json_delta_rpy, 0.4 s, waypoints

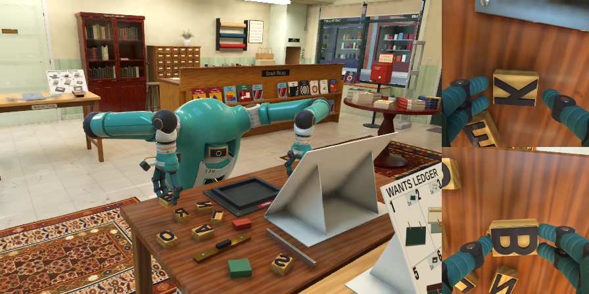R 471 -406 79, 1 1 -100, -99 -14 -1, 45, tips 0 -32 145, 12 31 147, -12 30 147. L 521 118 36, 1 -1 -100, -99 -13 -1, 57, tips 0 38 146, 12 -36 147, -12 -36 147. Base. Camera 1309 -785 529, -79 54 -30, 56 83 2

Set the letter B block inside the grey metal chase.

{"right": {"position": {"x": 19.3, "y": 120.7, "z": 4.3}, "rotation": {"roll": 0.0, "pitch": -1.8, "yaw": -4.7}, "grip": 0.24, "thumb": {"thumb_x": 0.0, "thumb_y": 16.3, "thumb_z": -4.1}, "index": {"index_x": 0.0, "index_y": -13.1, "index_z": -2.5}, "middle": {"middle_x": 0.0, "middle_y": -13.1, "middle_z": -2.5}}, "left": {"position": {"x": 0.5, "y": -0.5, "z": -10.0}, "rotation": {"roll": -0.2, "pitch": -0.1, "yaw": -0.2}, "grip": 0.26, "thumb": {"thumb_x": 0.0, "thumb_y": -7.9, "thumb_z": 0.0}, "index": {"index_x": 0.0, "index_y": 7.7, "index_z": 0.0}, "middle": {"middle_x": 0.0, "middle_y": 7.7, "middle_z": 0.0}}}
